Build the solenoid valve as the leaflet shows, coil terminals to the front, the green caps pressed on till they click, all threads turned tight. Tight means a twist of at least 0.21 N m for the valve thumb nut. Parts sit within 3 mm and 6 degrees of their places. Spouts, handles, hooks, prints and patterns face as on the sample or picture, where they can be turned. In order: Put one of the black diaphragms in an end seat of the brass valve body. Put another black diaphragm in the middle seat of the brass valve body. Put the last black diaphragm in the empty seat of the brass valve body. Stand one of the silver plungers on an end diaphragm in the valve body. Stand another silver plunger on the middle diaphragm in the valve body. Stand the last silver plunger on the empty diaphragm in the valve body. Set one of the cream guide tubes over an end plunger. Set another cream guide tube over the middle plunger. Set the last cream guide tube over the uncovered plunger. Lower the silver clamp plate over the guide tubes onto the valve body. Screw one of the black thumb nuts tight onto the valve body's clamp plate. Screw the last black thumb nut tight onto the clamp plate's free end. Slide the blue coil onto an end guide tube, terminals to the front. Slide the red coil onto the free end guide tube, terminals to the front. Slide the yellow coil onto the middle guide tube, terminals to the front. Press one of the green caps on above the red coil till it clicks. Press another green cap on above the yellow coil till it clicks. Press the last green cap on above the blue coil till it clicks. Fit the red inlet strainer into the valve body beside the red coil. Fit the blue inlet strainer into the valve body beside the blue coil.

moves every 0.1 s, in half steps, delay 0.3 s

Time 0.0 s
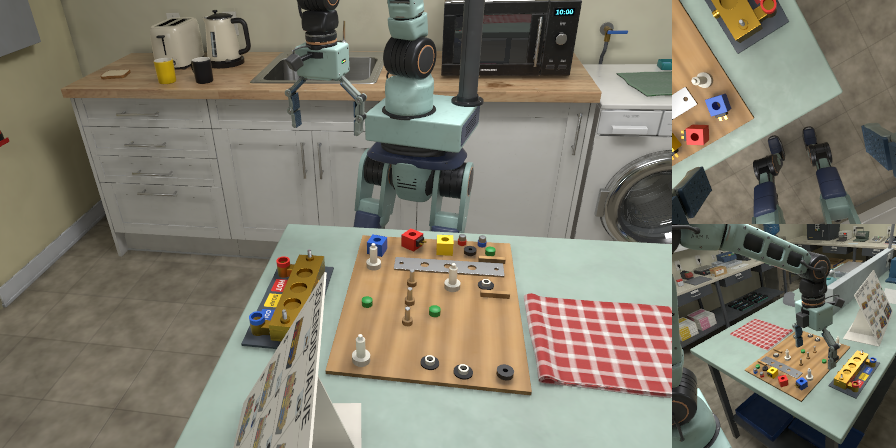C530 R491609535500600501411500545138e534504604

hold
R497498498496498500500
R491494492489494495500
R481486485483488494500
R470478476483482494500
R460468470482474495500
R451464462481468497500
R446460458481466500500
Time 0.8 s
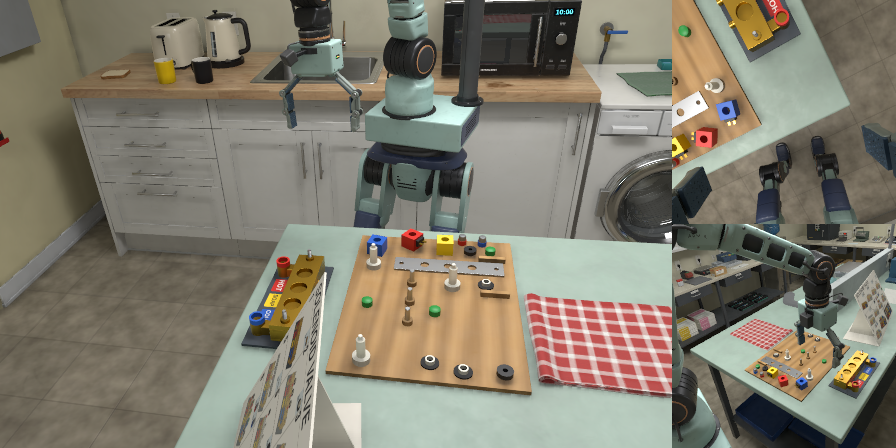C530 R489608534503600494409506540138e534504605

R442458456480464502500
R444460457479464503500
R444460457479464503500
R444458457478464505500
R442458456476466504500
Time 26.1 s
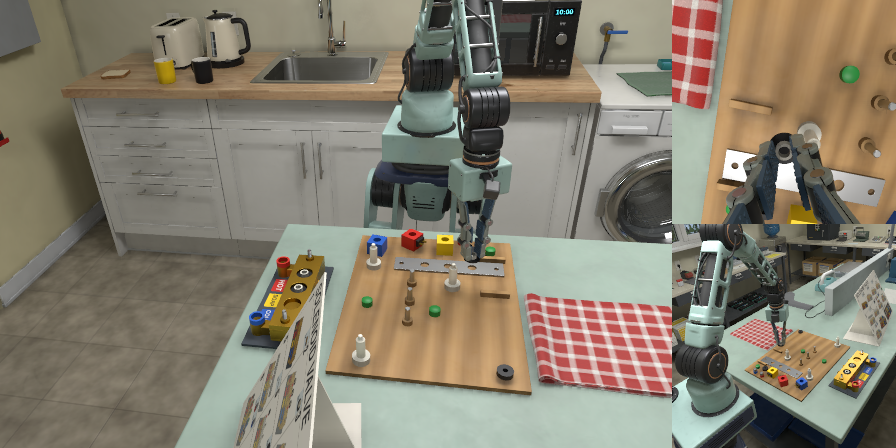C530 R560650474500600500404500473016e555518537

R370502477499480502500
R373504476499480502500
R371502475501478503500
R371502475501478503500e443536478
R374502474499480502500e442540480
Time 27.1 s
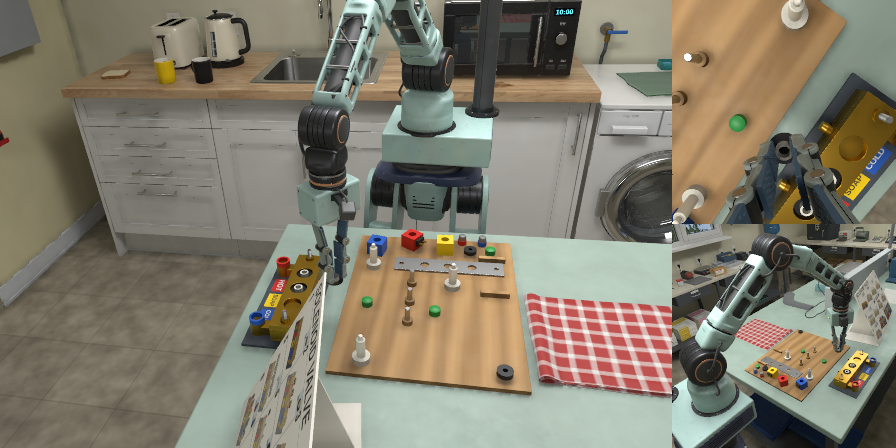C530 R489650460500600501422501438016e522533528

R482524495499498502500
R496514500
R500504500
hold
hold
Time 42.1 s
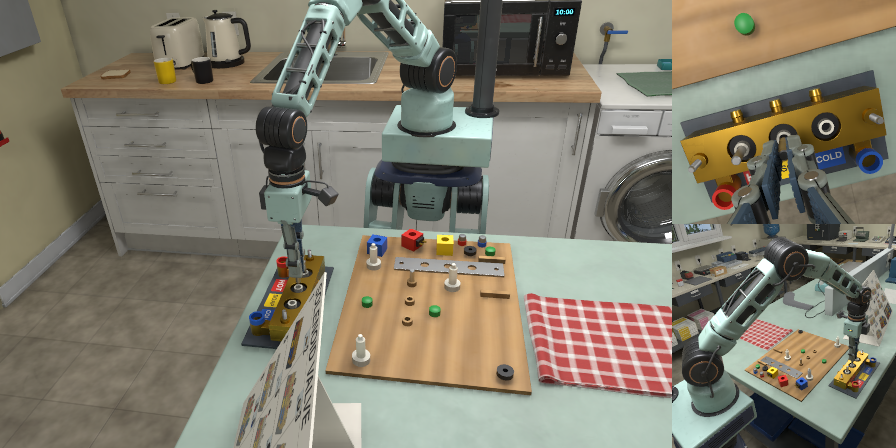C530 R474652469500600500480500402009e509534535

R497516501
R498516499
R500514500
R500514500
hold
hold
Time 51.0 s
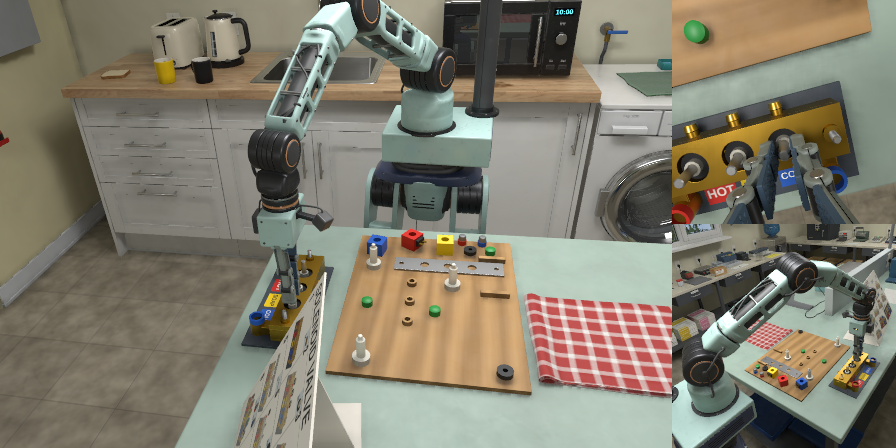C530 R472657457500600500480500402019e506545527

R501478498
R506462494
R516454486500500500509
R536452466
R555456447
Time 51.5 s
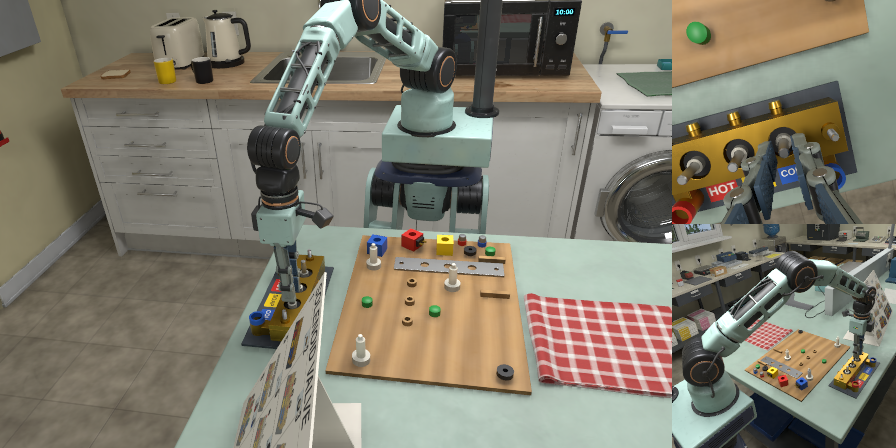C530 R472655457500600500480500402019e507544528

R568460434
R572466432
R573470430
R570476431
R563496438
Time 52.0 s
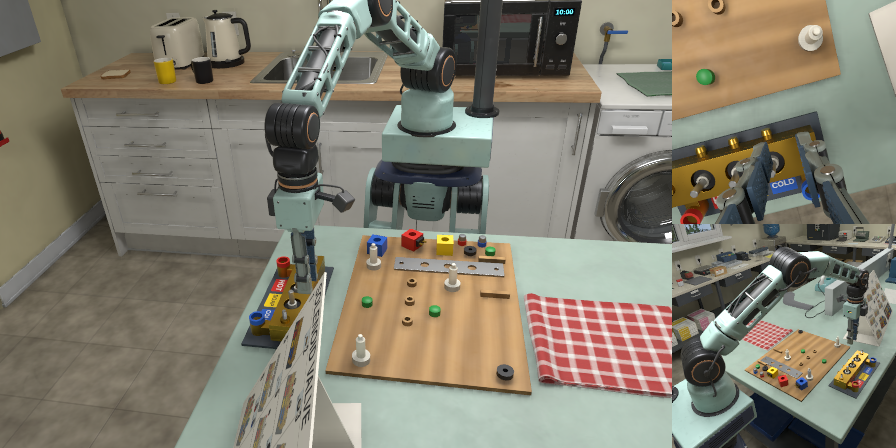C530 R483643446500600500480500402028e513543524

R551518449
R533544467
R519558481
R507552493
R502534497
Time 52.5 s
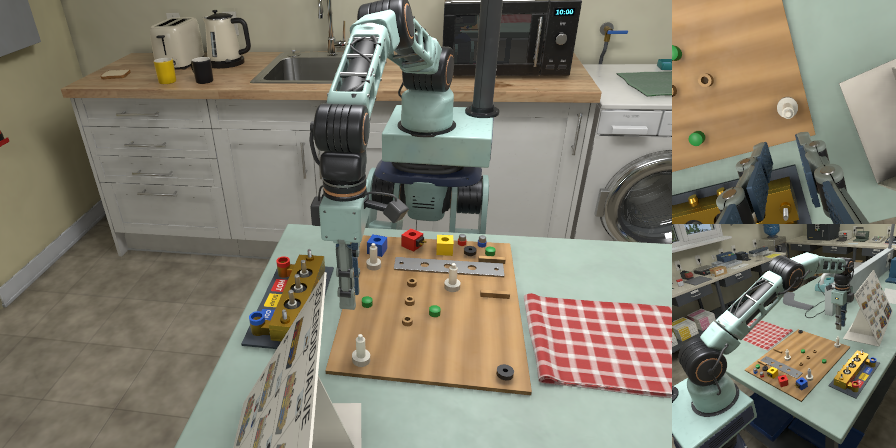C530 R500640430500600501480500402028e522552513

hold
R500504500
hold
R500500500
R500502500
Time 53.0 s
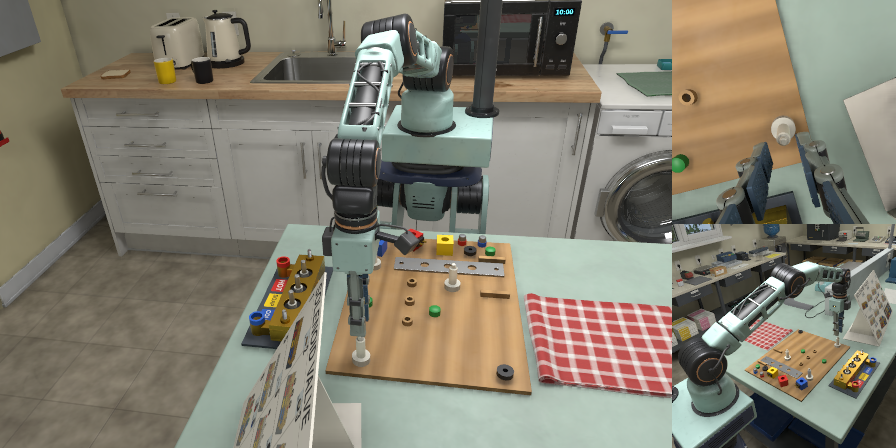C530 R503651427500600500480500402028e523558510

R500508500
R499518502
R499530502
R499540502
R500540500
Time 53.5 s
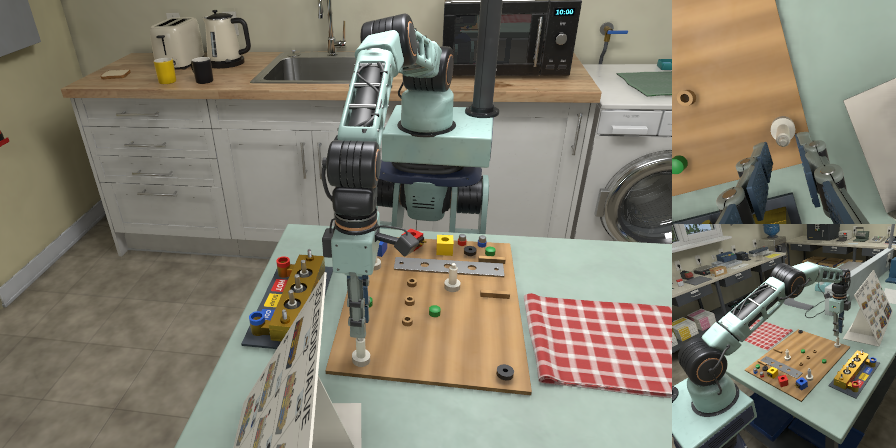C530 R503651427500600500480500402028e523558510

R500536500
R501526498
R500516500
R500508500
hold
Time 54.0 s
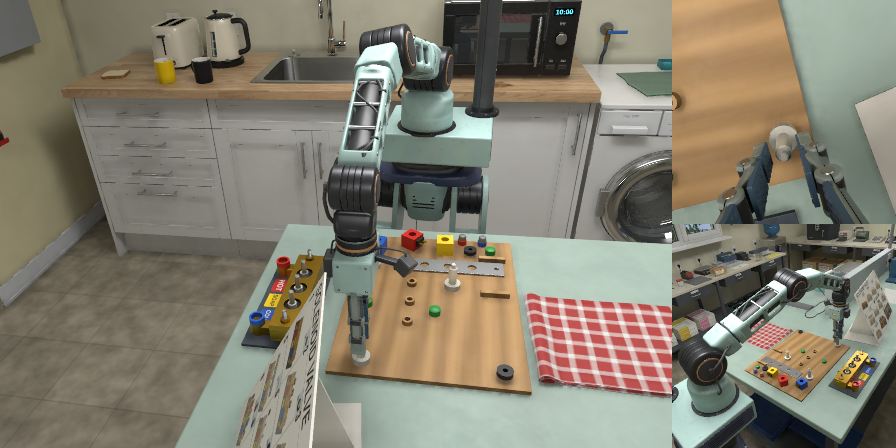C530 R503662427500600500480500402028e522562509

R500500500
R500500500500500500472
hold
hold
hold
hold
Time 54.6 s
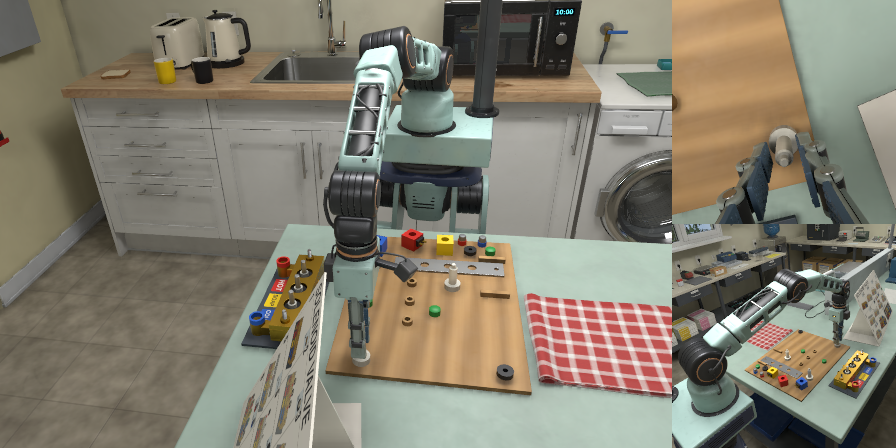C530 R503663427500600500480500402026e522563508

hold
hold
hold
R500490500
R500476500
R502454501
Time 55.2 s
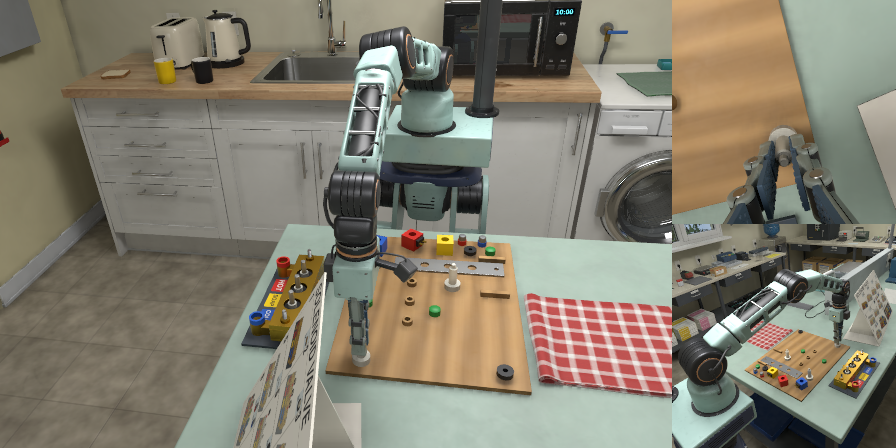C530 R503663427500600500480500402015e522563508

R501436503
R497418508
R492410516
R483420534
R475442555
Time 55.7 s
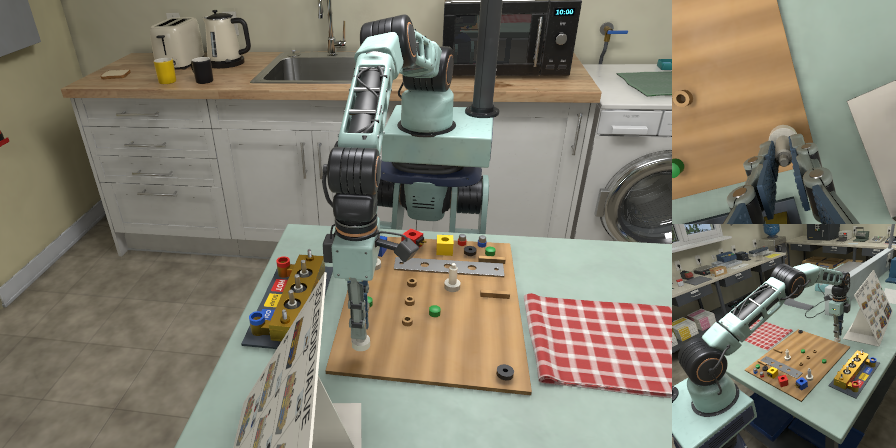C530 R503652428500600500480500402015e523559510

R464468575
R457486586e487432561
R455496593
R455500593
R457500591
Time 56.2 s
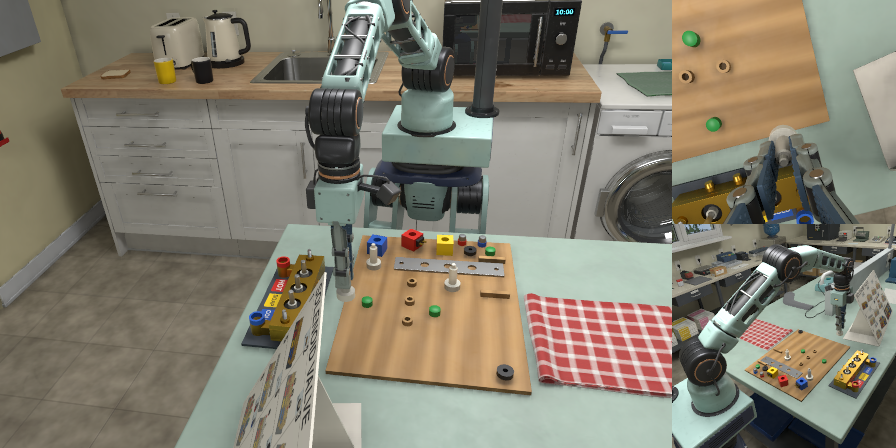C530 R496636441500600499480499402015e520541521

R455502590
R457504591
R458508589
R463518576
R472530556
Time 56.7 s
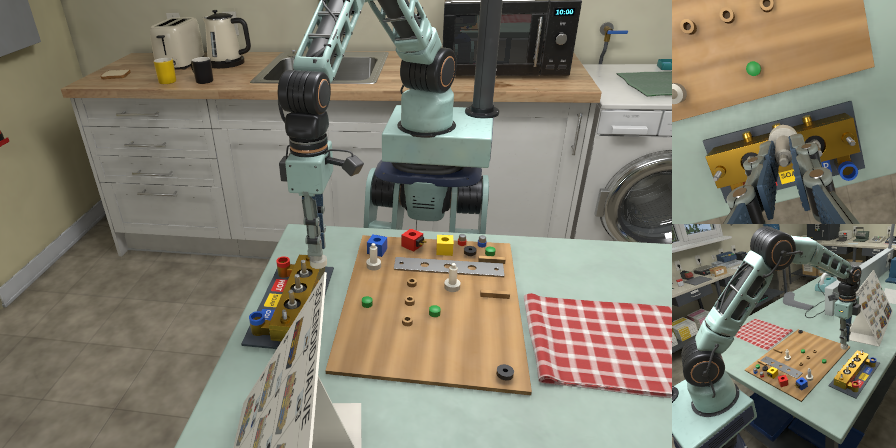C530 R484636466500600499480500402015e517527537

R483532530
R492524512
R500514504
R500506500
hold
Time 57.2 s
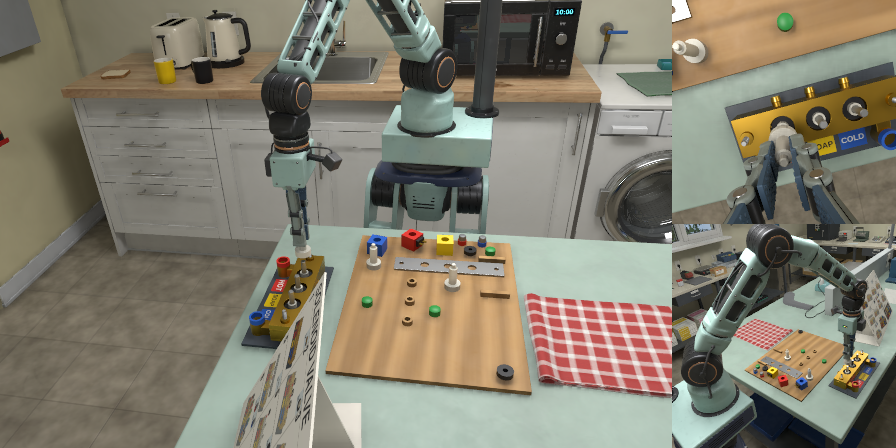C530 R477641481500600500480500402015e514523546

hold
R500506500
R498512499
R498514499
R500514500
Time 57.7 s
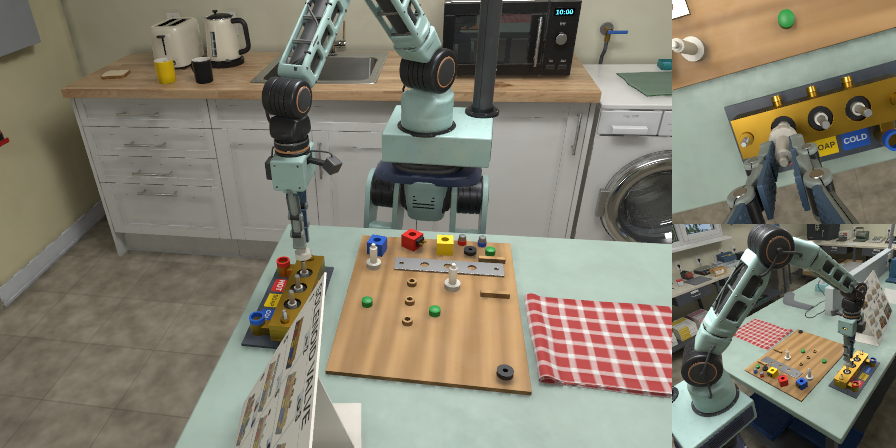C530 R476643481500600500480500402015e514524545

R500518500
R500524500
R500528500
R500528500
R500522500
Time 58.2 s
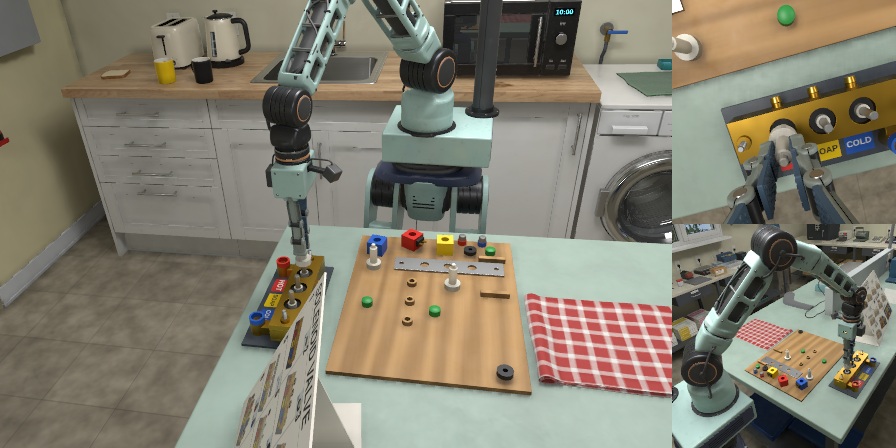C530 R476647481500600500480500402015e512525544

R500516500
R500512500
R500512500
hold
hold
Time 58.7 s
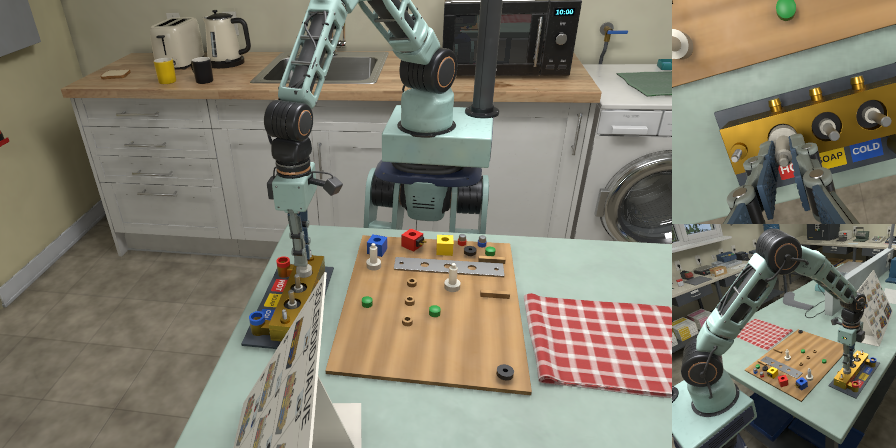C530 R476654481500600500480500402015e511528542

hold
R500500500500500500510
R500500500500500500509
hold
hold
hold
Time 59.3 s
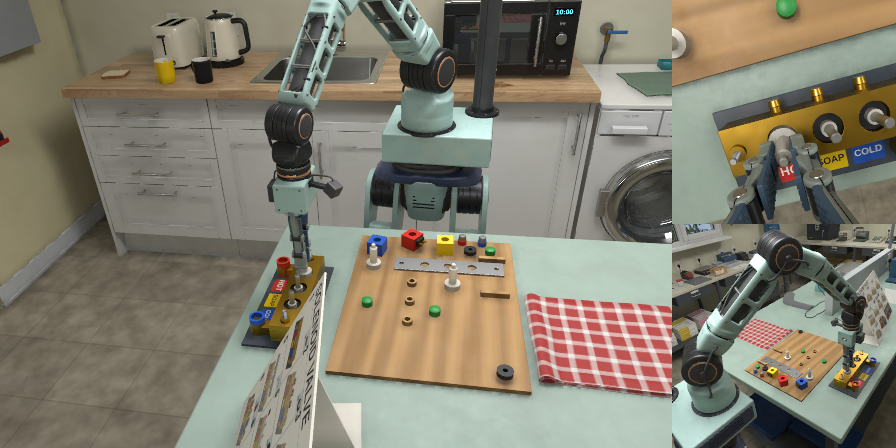C530 R476655481500600500480500402016e510529541

R500490500
R500480500
R500466500
R502458501
R511458505
R526466512500500500504
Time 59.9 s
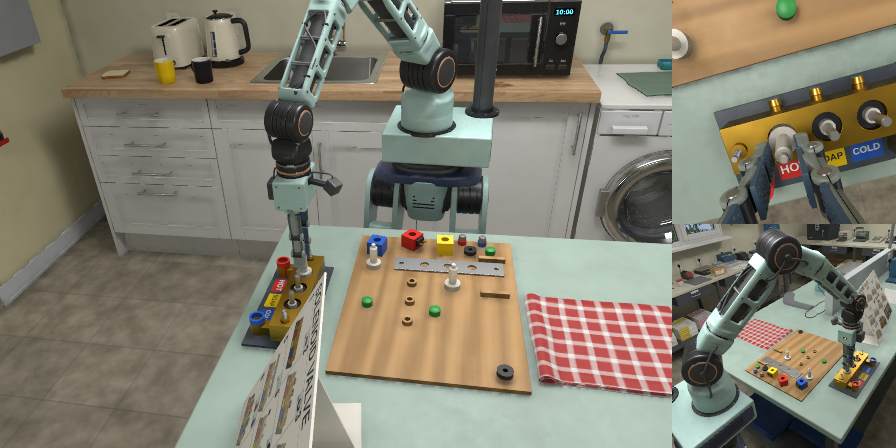C530 R476653481500600500480500402024e511528542

R548478521
R569490530
R583500536
R590506538
R590510541
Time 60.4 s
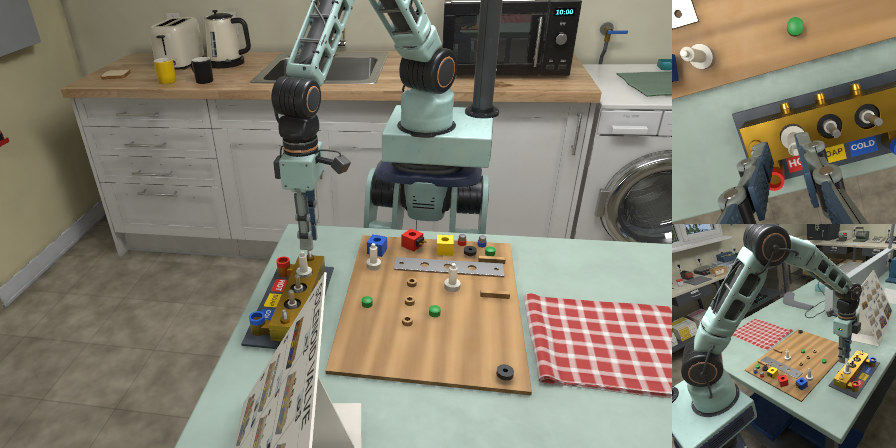C530 R482643484500600500480500402028e516521547

R587514539
R574522533
R554530523
R530530512
R513524506
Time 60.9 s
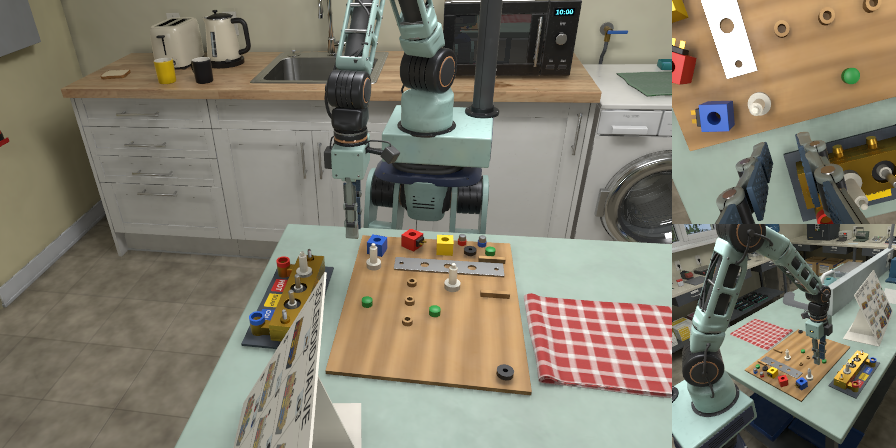C530 R505645494499600499480499402028e528513554

R503514502
hold
hold
hold
R500506500
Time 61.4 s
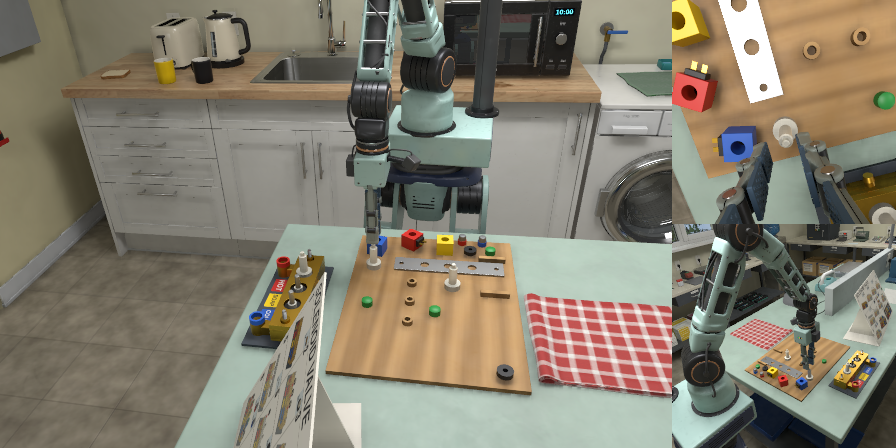C530 R514652498500600500480500402028e530513552

R498516499
R499530497
R499538497
R500536500
R500530500
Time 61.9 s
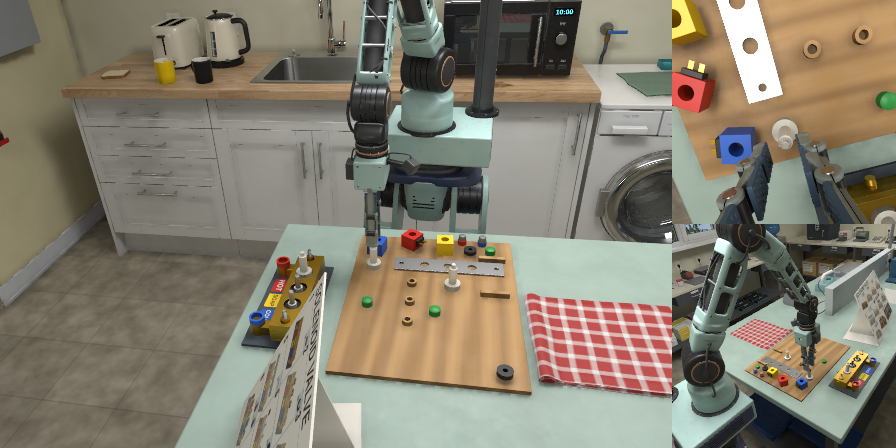C530 R513654498500600500480500402028e529514551

R500522500
R500516500
R500508500
hold
hold
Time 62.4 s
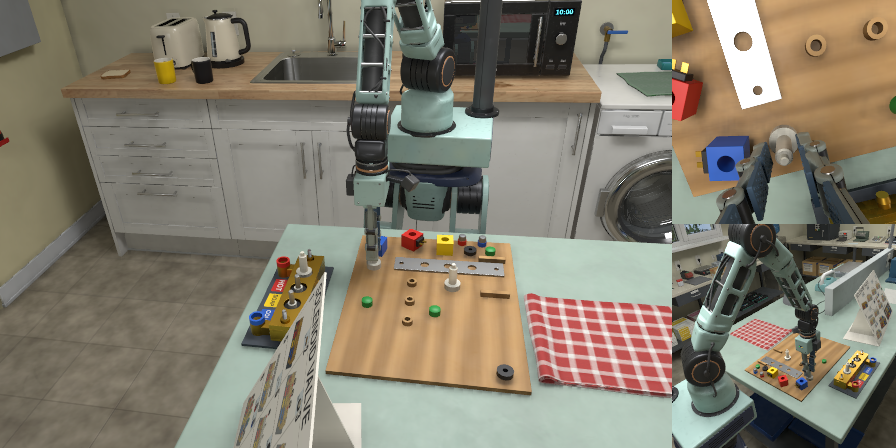C530 R513662497500600500481500402028e526518545

R500500500500500500472
hold
hold
hold
hold
hold
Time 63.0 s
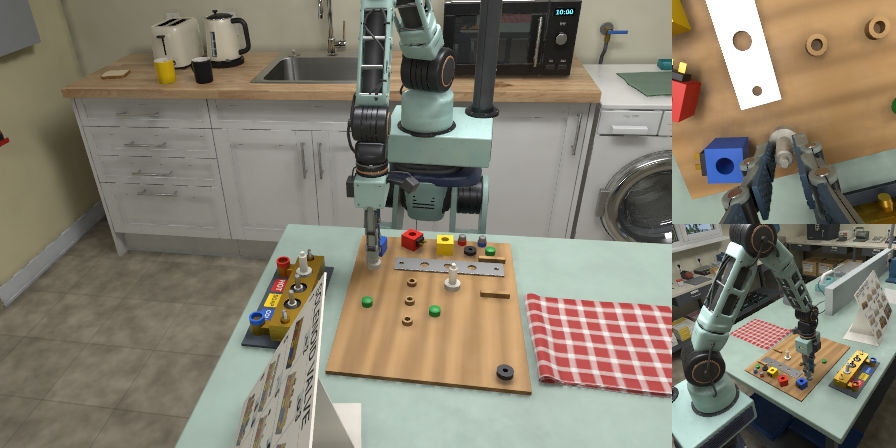C530 R513663497500600500480500402016e526518544

hold
hold
R500488500
R499476497
R495458490
R489442476
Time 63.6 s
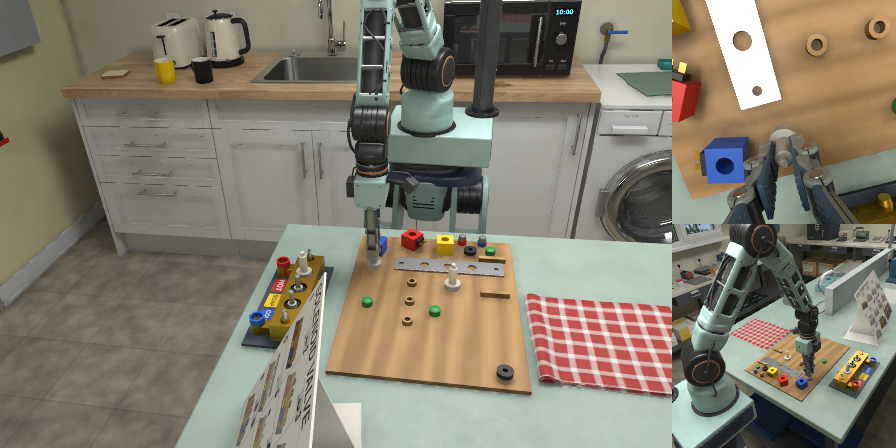C530 R513663497500600500480500402015e526518544

R477440454
R463446431
R452462422
R442468423
R429470436
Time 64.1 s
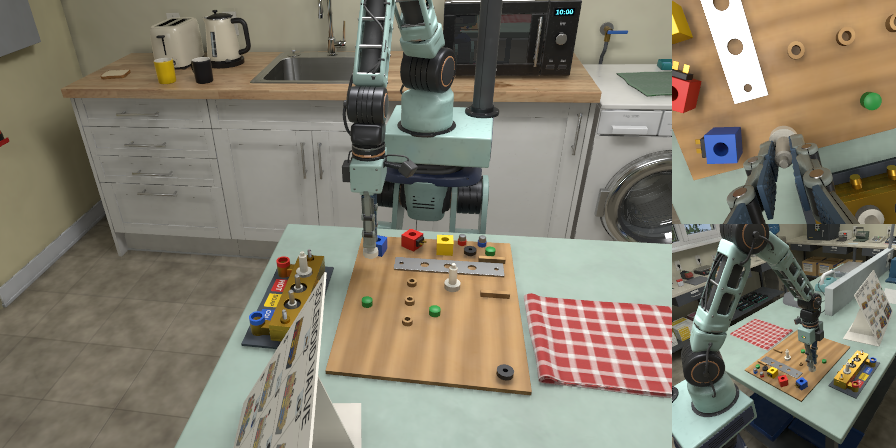C530 R511652494500600500480500402015e528515549

R417470447
R408474463
R408482477
R421496486
R440510490
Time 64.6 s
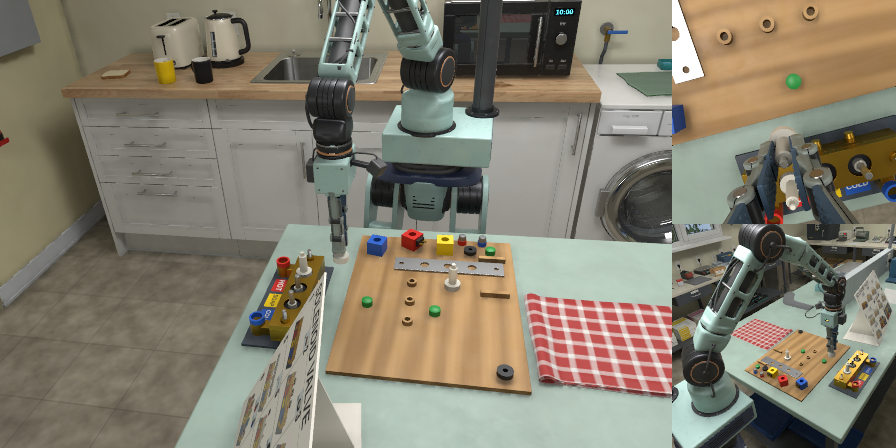C530 R493641473500600501480501402015e520522542

R464520494
R485522498
R497514501
hold
hold
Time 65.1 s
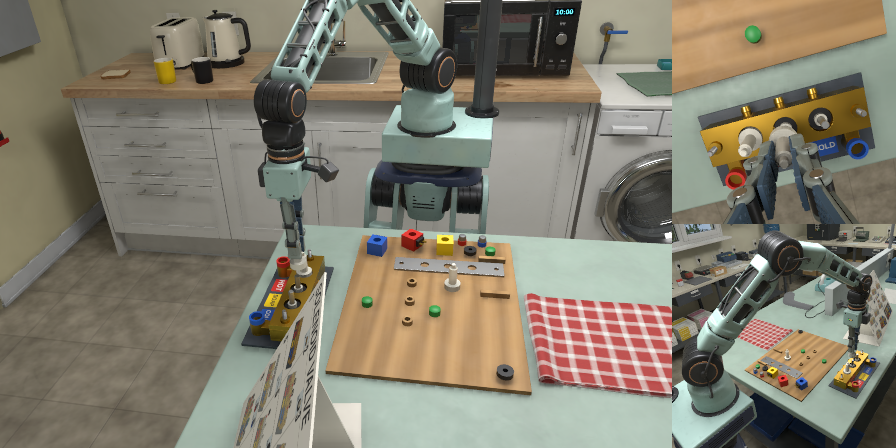C530 R475641469500600500480500402015e511530539

R500506500
R500514500
R500516500
R500516500
R500518500
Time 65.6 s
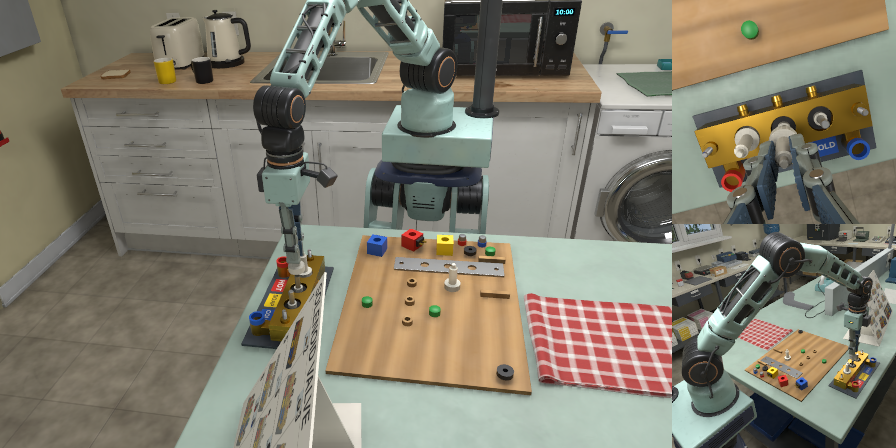C530 R474644469500600500480500402015e510531538

R500524500
R500526500
R500528500
R501524498
R501518498
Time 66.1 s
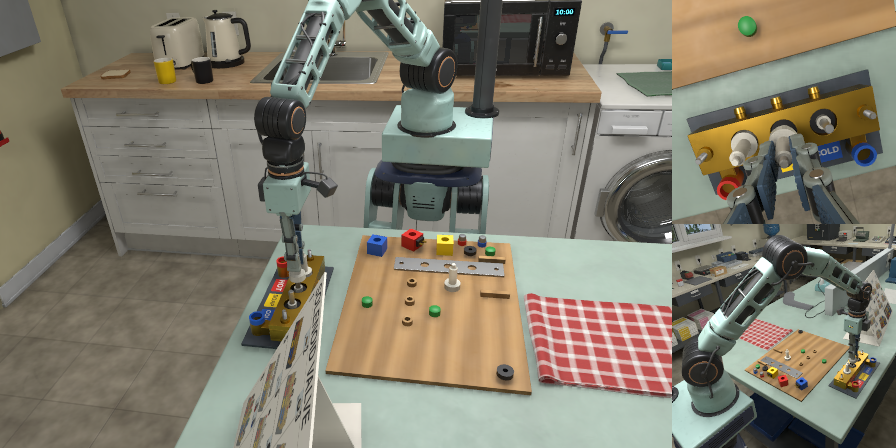C530 R474649469500600500480500402015e509533537

R500512500
R499512502
hold
hold
hold
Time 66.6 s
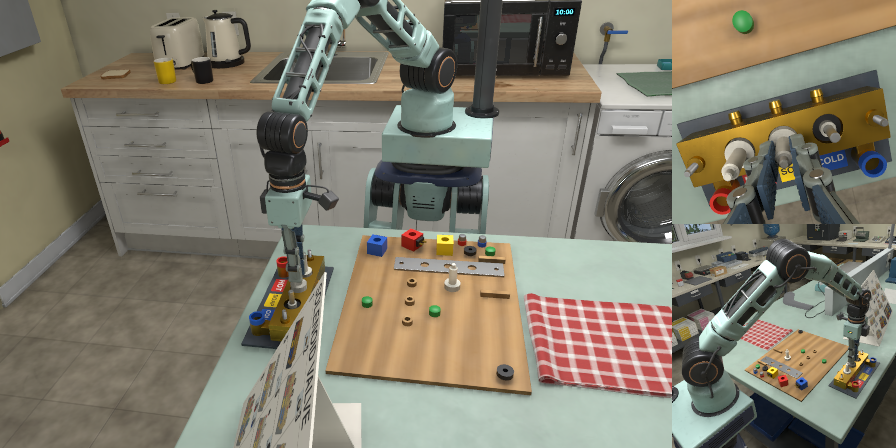C530 R474655469500600500480500402015e508535535

hold
R500500500500500500510
R500500500500500500509
hold
hold
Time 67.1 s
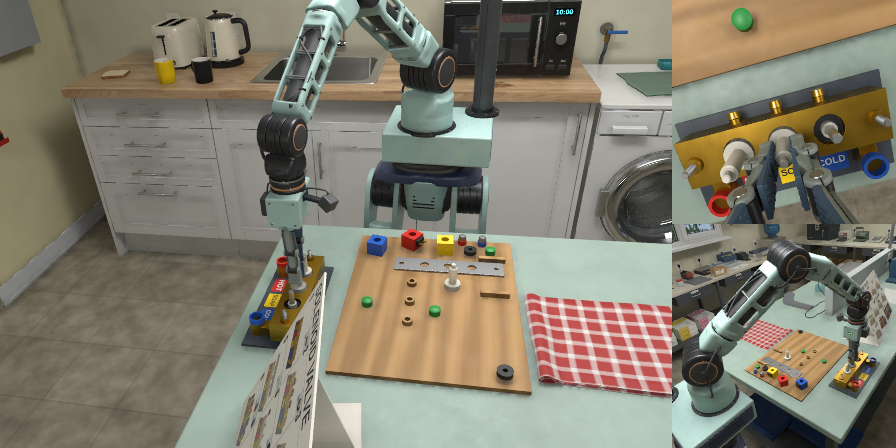C530 R474656469500600500480500402015e508536535

R500494500
R500484500
R501470498
R501458498
R509454501
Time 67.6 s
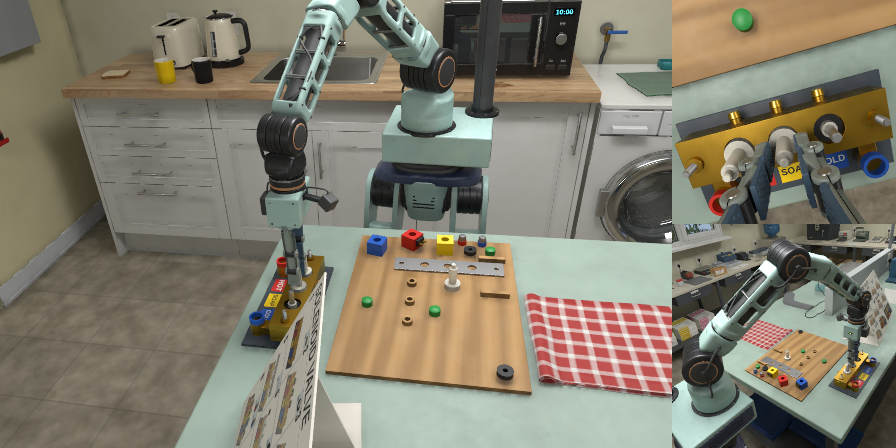C530 R474655469500600500480500402024e508536535

R521462504
R544472505500500500504e533472507
R571484505
R591492506
R599500508
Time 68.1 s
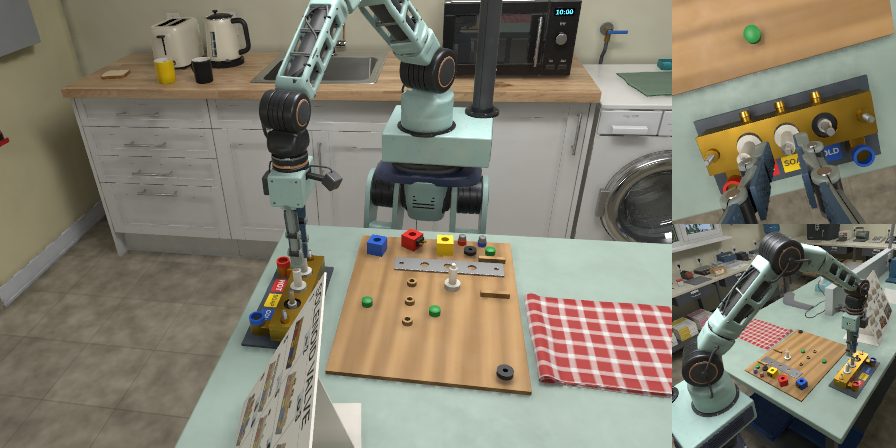C530 R477644470500600500480500402024e511530538

R603504509
R604504507
R604504507
R604504507
R602504508
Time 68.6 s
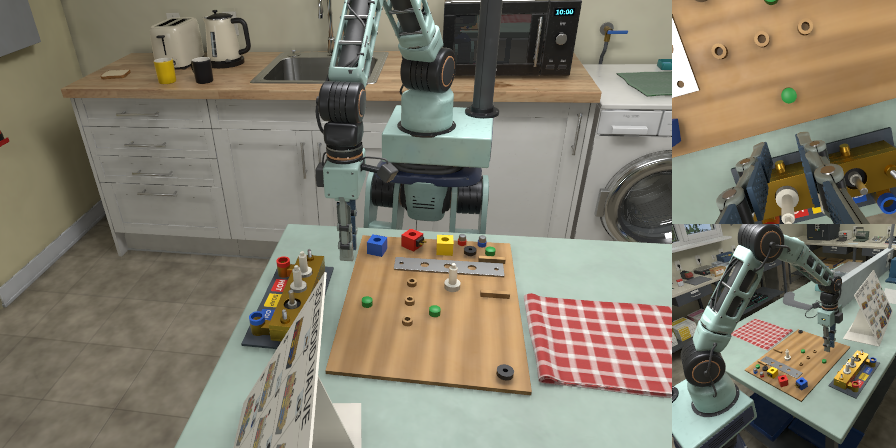C530 R500643471499600500480499402028e523522540

R604504507501500498500
R604504507
R603506509
R594514508
R579522505
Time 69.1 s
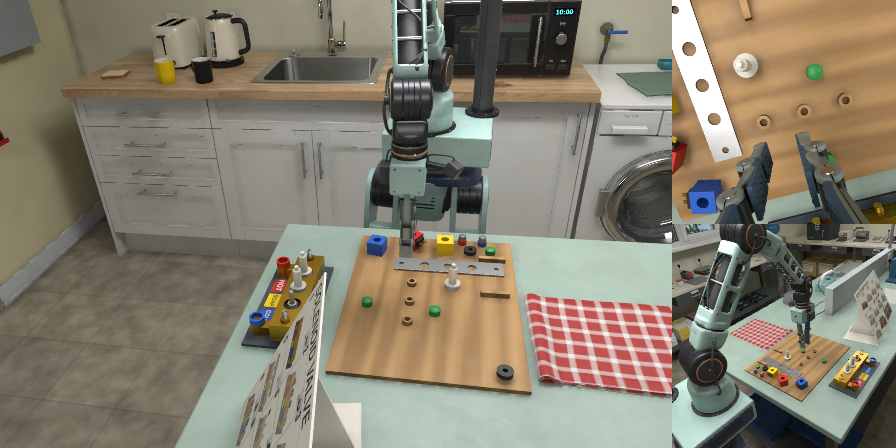C530 R528644473499600500480500402028e535517541

R553526503
R525526502
R509520501
R503508499
hold
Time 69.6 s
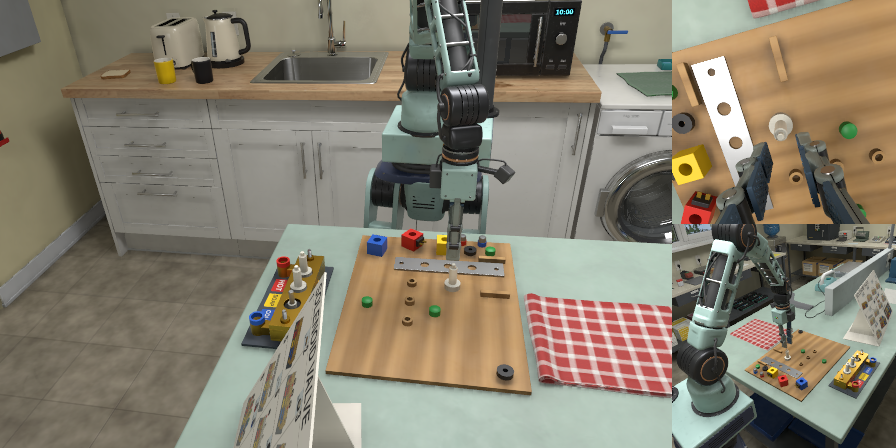C530 R551648475499600500480500402028e544517539

hold
hold
R499508502
R499518502
R499530502
R499538502
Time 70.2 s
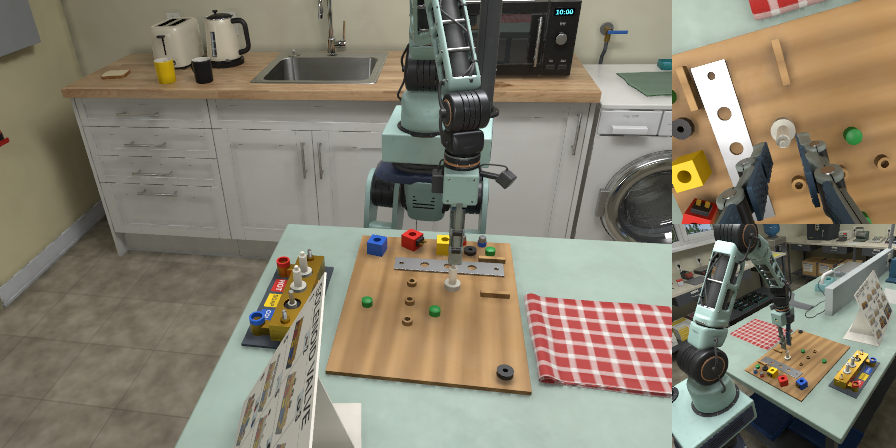C530 R552651475500600500480500402028e544518538

R499536502
R498532499
R498524499
R500516500
R500506500
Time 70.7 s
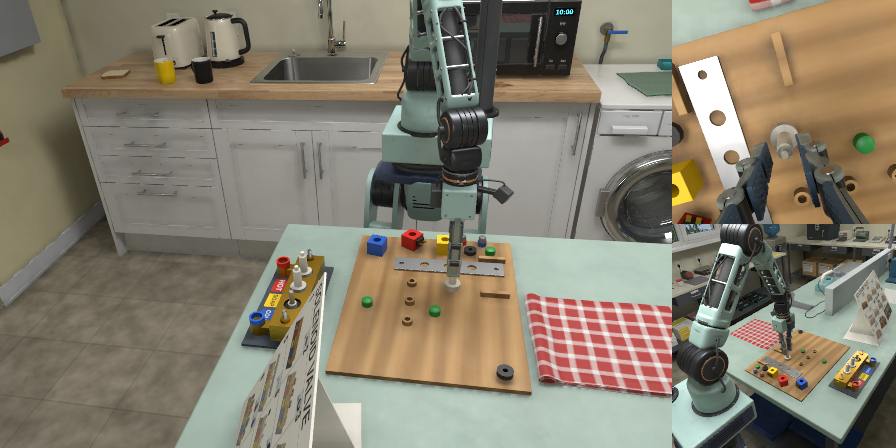C530 R552659476500600500480500402028e543521533

R500502500
hold
R500500500500500500472
hold
hold
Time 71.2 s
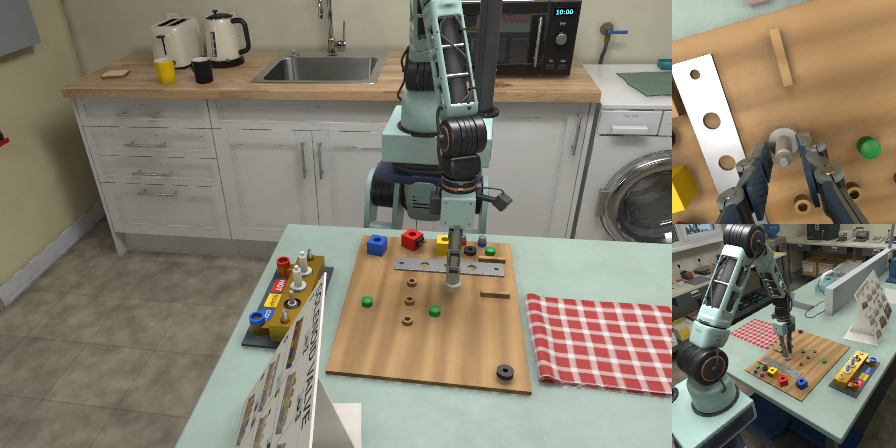C530 R551663476500600500480500402028e543523531

hold
hold
hold
hold
hold
